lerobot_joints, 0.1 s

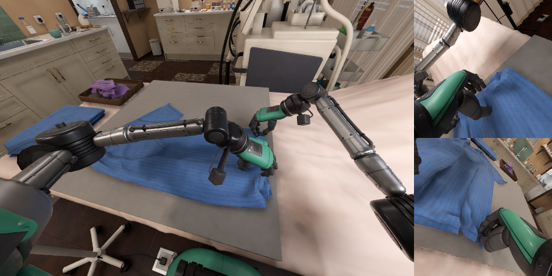R joints 65 18 -38 67 74 -81 -55, 614 -61 797, 0 4 -100, 15 99 4, 3, tips 16 40 122, 21 57 124, 4 59 124, -13 56 122, -28 58 109. L joints 78 39 -77 121 70 -57 -14, 419 -40 827, 20 -3 -98, -2 100 -3, 45, tips 14 -17 125, 21 -77 125, 4 -77 126, -13 -77 121, -28 -79 109. Torso joints 172. Base. Head 15 35. Camera 178 23 1214, 65 21 -73, 25 -97 -6
{"right_j1.pos": 65.4, "right_j2.pos": 18.4, "right_j3.pos": -38.3, "right_j4.pos": 66.9, "right_j5.pos": 73.8, "right_j6.pos": -81.1, "right_j7.pos": -54.5, "right_grip.pos": 3, "right_thumb_x.pos": 15.8, "right_thumb_y.pos": 40.0, "right_thumb_z.pos": 121.6, "right_index_x.pos": 21.0, "right_index_y.pos": 56.9, "right_index_z.pos": 123.7, "right_middle_x.pos": 3.8, "right_middle_y.pos": 59.2, "right_middle_z.pos": 124.2, "right_ring_x.pos": -12.6, "right_ring_y.pos": 56.0, "right_ring_z.pos": 121.6, "right_little_x.pos": -28.0, "right_little_y.pos": 58.3, "right_little_z.pos": 109.4, "left_j1.pos": 77.7, "left_j2.pos": 39.3, "left_j3.pos": -76.5, "left_j4.pos": 120.6, "left_j5.pos": 69.6, "left_j6.pos": -56.9, "left_j7.pos": -14.4, "left_grip.pos": 47, "left_thumb_x.pos": 14.4, "left_thumb_y.pos": -16.7, "left_thumb_z.pos": 124.7, "left_index_x.pos": 21.2, "left_index_y.pos": -77.0, "left_index_z.pos": 125.4, "left_middle_x.pos": 3.9, "left_middle_y.pos": -76.7, "left_middle_z.pos": 125.7, "left_ring_x.pos": -12.8, "left_ring_y.pos": -77.2, "left_ring_z.pos": 121.5, "left_little_x.pos": -28.0, "left_little_y.pos": -79.4, "left_little_z.pos": 109.5, "t1.pos": 171.9, "forward.pos": 0.0, "left.pos": 0.0, "turn_left.pos": 0.0, "pan.pos": 15.0, "tilt.pos": 35.0}

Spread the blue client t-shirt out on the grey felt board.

{"right_j1.pos": 65.4, "right_j2.pos": 18.4, "right_j3.pos": -38.3, "right_j4.pos": 66.7, "right_j5.pos": 73.8, "right_j6.pos": -81.1, "right_j7.pos": -54.6, "right_grip.pos": 10, "right_thumb_x.pos": 15.3, "right_thumb_y.pos": 35.0, "right_thumb_z.pos": 123.2, "right_index_x.pos": 21.0, "right_index_y.pos": 58.8, "right_index_z.pos": 124.6, "right_middle_x.pos": 3.8, "right_middle_y.pos": 60.2, "right_middle_z.pos": 125.0, "right_ring_x.pos": -12.6, "right_ring_y.pos": 55.9, "right_ring_z.pos": 121.7, "right_little_x.pos": -27.9, "right_little_y.pos": 57.8, "right_little_z.pos": 109.4, "left_j1.pos": 77.1, "left_j2.pos": 38.5, "left_j3.pos": -76.8, "left_j4.pos": 118.2, "left_j5.pos": 69.7, "left_j6.pos": -56.0, "left_j7.pos": -16.3, "left_grip.pos": 47, "left_thumb_x.pos": 14.5, "left_thumb_y.pos": -16.4, "left_thumb_z.pos": 124.7, "left_index_x.pos": 21.2, "left_index_y.pos": -77.1, "left_index_z.pos": 125.5, "left_middle_x.pos": 3.9, "left_middle_y.pos": -76.8, "left_middle_z.pos": 125.7, "left_ring_x.pos": -12.7, "left_ring_y.pos": -76.7, "left_ring_z.pos": 121.5, "left_little_x.pos": -27.9, "left_little_y.pos": -79.0, "left_little_z.pos": 109.4, "t1.pos": 171.7, "forward.pos": -0.2, "left.pos": 0.0, "turn_left.pos": 0.0, "pan.pos": 15.0, "tilt.pos": 35.0}
